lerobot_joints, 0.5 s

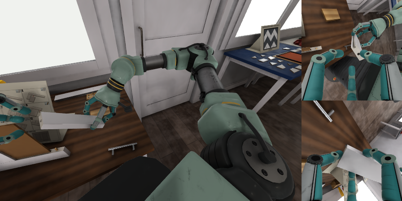R joints 101 49 -99 116 -77 55 133, 441 -68 181, 0 69 -72, 1 72 69, 55, tips 0 -32 145, 33 19 146, -32 19 146. L joints 94 47 -66 107 -85 88 -53, 452 90 301, -1 -71 -71, -1 -71 71, 46, tips 0 31 146, 27 -15 146, -27 -15 146. Torso joints 277. Base. Head -40 42. Camera 90 -54 539, 56 -48 -67, -65 -76 0
{"right_j1.pos": 101.1, "right_j2.pos": 49.3, "right_j3.pos": -98.7, "right_j4.pos": 116.5, "right_j5.pos": -76.7, "right_j6.pos": 55.2, "right_j7.pos": 133.1, "right_grip.pos": 39, "right_thumb_x.pos": 0.0, "right_thumb_y.pos": -31.6, "right_thumb_z.pos": 145.0, "right_index_x.pos": 33.0, "right_index_y.pos": 19.0, "right_index_z.pos": 146.1, "right_middle_x.pos": -32.3, "right_middle_y.pos": 18.7, "right_middle_z.pos": 146.0, "left_j1.pos": 93.5, "left_j2.pos": 47.1, "left_j3.pos": -66.3, "left_j4.pos": 106.9, "left_j5.pos": -84.7, "left_j6.pos": 87.9, "left_j7.pos": -52.5, "left_grip.pos": 33, "left_thumb_x.pos": 0.0, "left_thumb_y.pos": 31.1, "left_thumb_z.pos": 146.3, "left_index_x.pos": 26.8, "left_index_y.pos": -15.5, "left_index_z.pos": 146.5, "left_middle_x.pos": -27.2, "left_middle_y.pos": -15.4, "left_middle_z.pos": 146.3, "t1.pos": 277.4, "forward.pos": 0.0, "left.pos": 0.0, "turn_left.pos": 0.0, "pan.pos": -40.4, "tilt.pos": 41.9}

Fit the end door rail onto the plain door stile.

{"right_j1.pos": 100.0, "right_j2.pos": 46.4, "right_j3.pos": -98.0, "right_j4.pos": 114.3, "right_j5.pos": -76.3, "right_j6.pos": 53.4, "right_j7.pos": 134.0, "right_grip.pos": 28, "right_thumb_x.pos": 0.0, "right_thumb_y.pos": -25.6, "right_thumb_z.pos": 143.1, "right_index_x.pos": 0.9, "right_index_y.pos": 12.7, "right_index_z.pos": 134.1, "right_middle_x.pos": -0.4, "right_middle_y.pos": 12.5, "right_middle_z.pos": 134.0, "left_j1.pos": 93.6, "left_j2.pos": 47.1, "left_j3.pos": -66.2, "left_j4.pos": 106.9, "left_j5.pos": -84.7, "left_j6.pos": 87.9, "left_j7.pos": -52.5, "left_grip.pos": 33, "left_thumb_x.pos": 0.0, "left_thumb_y.pos": 31.2, "left_thumb_z.pos": 146.3, "left_index_x.pos": 26.9, "left_index_y.pos": -15.9, "left_index_z.pos": 146.4, "left_middle_x.pos": -27.3, "left_middle_y.pos": -15.4, "left_middle_z.pos": 146.2, "t1.pos": 277.2, "forward.pos": 0.0, "left.pos": -0.1, "turn_left.pos": 0.0, "pan.pos": -40.3, "tilt.pos": 41.9}
